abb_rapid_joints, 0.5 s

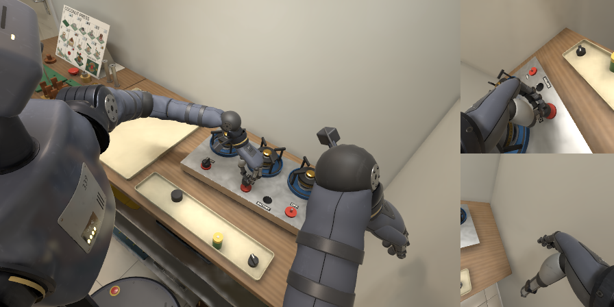R joints 85 18 -57 90 49 -103 55, 608 -59 432, 0 0 -100, 100 0 0, 96, tips 15 -12 123, 21 106 124, 4 106 125, -13 107 122, -28 104 102. L joints 9 58 -15 104 69 -58 -18, 491 337 122, 0 0 -100, -81 58 0, 5, tips 16 -36 124, 24 -56 126, 6 -56 125, -10 -42 56, -22 -42 51. Torso joints 823. Base. Camera 323 -285 871, 10 70 -71, 99 -6 9
T_ROB_R: MoveAbsJ [85.1,18.5,-56.8,90.0,49.4,-103.4,54.7], vmax, fine, tool0;
T_ROB_R: g_MoveTo 96.0;
T_ROB_R: Set_thumb [15.0,-12.0,123.1];
T_ROB_R: Set_index [21.1,105.6,124.2];
T_ROB_R: Set_middle [4.0,106.3,125.3];
T_ROB_R: Set_ring [-12.5,106.7,121.6];
T_ROB_R: Set_little [-28.1,104.4,102.2];
T_ROB_L: MoveAbsJ [8.8,57.8,-15.2,104.4,68.8,-57.8,-18.0], vmax, fine, tool0;
T_ROB_L: g_MoveTo 5.1;
T_ROB_L: Set_thumb [15.8,-36.1,123.6];
T_ROB_L: Set_index [24.5,-56.0,125.5];
T_ROB_L: Set_middle [5.6,-56.4,124.7];
T_ROB_L: Set_ring [-10.3,-42.2,56.1];
T_ROB_L: Set_little [-21.8,-41.5,51.1];
Set_torso [822.7];
Set_base [0.0,0.0,0.0];

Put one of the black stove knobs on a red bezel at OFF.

T_ROB_L: MoveAbsJ [8.9,56.8,-15.8,103.9,67.2,-57.3,-16.9], vmax, fine, tool0;
T_ROB_L: g_MoveTo 0.0;
T_ROB_L: Set_thumb [22.2,-80.0,95.6];
T_ROB_L: Set_index [17.7,-30.8,112.5];
T_ROB_L: Set_middle [5.0,-35.6,111.5];
T_ROB_L: Set_ring [-10.5,-42.4,55.9];
T_ROB_L: Set_little [-21.4,-41.5,51.0];
Set_base [0.0,0.1,0.0];
